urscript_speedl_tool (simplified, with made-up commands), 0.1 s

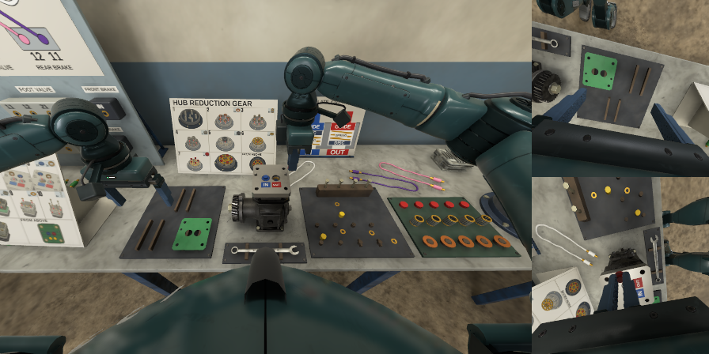R 67 299 338, 0 100 0, 1 0 -100, 10. L -297 351 261, 0 100 0, -100 0 0, 110. Base. Head 0 46. Camera 1325, 0 72 70, 100 0 0

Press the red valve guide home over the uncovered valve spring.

right: speedl(in_tool([-0.106, 0.014, 0.061, 0.00, 0.00, 0.00]), a=5)
right: rq_move(254)
left: speedl(in_tool([0.000, 0.000, 0.000, 0.00, 0.00, 0.00]), a=5)
left: rq_move(0)
set_base([0.000, 0.000, 0.00])
set_head([0.00, 0.00])
